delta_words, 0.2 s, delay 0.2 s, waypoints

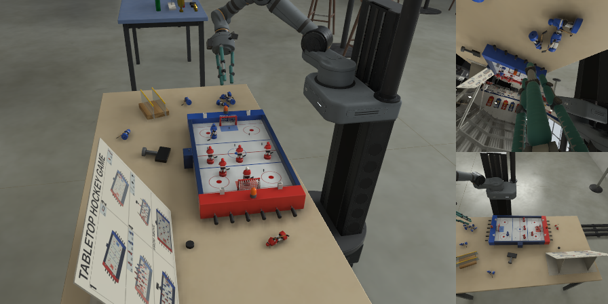R 0 624 1493, 9 68 -73, 25 69 68, 34. Base. Camera 739, 1 55 83, 100 -1 0

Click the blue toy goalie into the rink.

R left 1 down 9 away 17 tipnear 3 ccw 7 tipleft 4 B500500500
